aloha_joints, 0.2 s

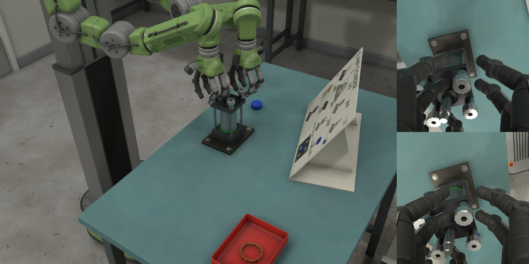R joints -19 5 59 49 120 148 -27, 536 -46 190, 0 0 -100, -97 25 0, 32, tips 19 -24 147, 18 24 147, -18 25 147, -18 -25 147. L joints -15 27 37 44 127 139 -53, 609 52 191, 0 0 -100, 97 -25 1, 32, tips 18 24 147, 18 -24 147, -18 -25 147, -18 25 147. Torso joints 841. Base. Camera 1224 -984 935, -49 62 -61, 81 59 -5
[-0.269, 0.473, 0.654, 0.777, 2.210, 2.434, -0.917, 0.26, 0.018, 0.024, 0.147, 0.018, -0.024, 0.147, -0.018, -0.025, 0.147, -0.018, 0.025, 0.147, -0.323, 0.092, 1.026, 0.849, 2.091, 2.584, -0.474, 0.25, 0.019, -0.024, 0.147, 0.018, 0.024, 0.147, -0.018, 0.025, 0.147, -0.018, -0.025, 0.147, 0.841, 0.000, 0.000, 0.000]

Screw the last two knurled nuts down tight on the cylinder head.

[-0.274, 0.449, 0.622, 0.867, 2.155, 2.503, -0.520, 0.16, 0.018, 0.018, 0.147, 0.018, -0.019, 0.147, -0.018, -0.019, 0.147, -0.018, 0.019, 0.147, -0.318, 0.100, 1.074, 0.762, 2.156, 2.499, -0.866, 0.12, 0.019, -0.018, 0.147, 0.018, 0.013, 0.147, -0.018, 0.014, 0.147, -0.018, -0.014, 0.147, 0.841, 0.000, 0.000, 0.000]
